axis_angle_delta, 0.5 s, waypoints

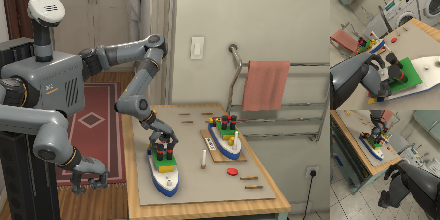R 500 -300 1052, 0 0 -100, 50 87 0, 18, tips 17 22 108, 26 70 109, 6 44 75, -13 41 67. L 508 125 973, 0 0 -100, -64 -77 1, 17, tips 17 -23 108, 26 -68 108, 6 -45 64, -14 -43 57. Base. Camera 1059 -956 1711, -41 81 -42, 88 47 4

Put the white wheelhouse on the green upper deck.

right gripper: 1.9; thumb: 0.0 0.0 0.0; index: 0.0 0.0 0.0; middle: 0.0 0.0 0.0; ring: 0.0 0.0 -0.1
left position: 0.0 0.0 -0.6; rotation: -0.53 -0.83 -0.14 0.1; gripper: 0.1; thumb: 0.1 -0.6 -0.2; index: -0.1 0.9 -0.3; middle: 0.0 0.0 0.0; ring: 0.0 0.0 0.0
base: 0.0 0.0 0.0
